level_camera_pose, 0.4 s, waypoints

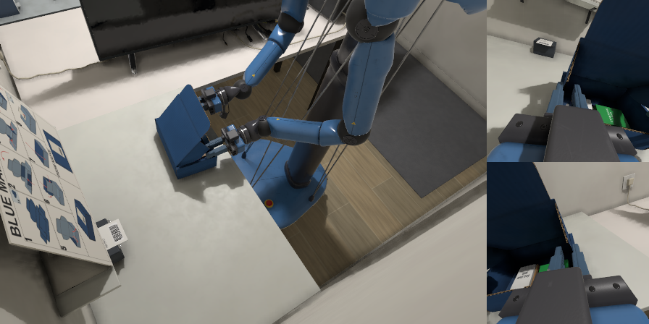R -102 981 810, -91 14 -40, -39 7 92, 20. L -15 980 628, -88 14 -45, -47 -7 88, 20. Base. Camera 1877, 9 85 52, 99 -11 0
R475745453409514460461507592020 L496745407412514455453493588020 B500500500

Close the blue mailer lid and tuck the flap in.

R484741456410519461461508592020 L505741412413519455453493588020
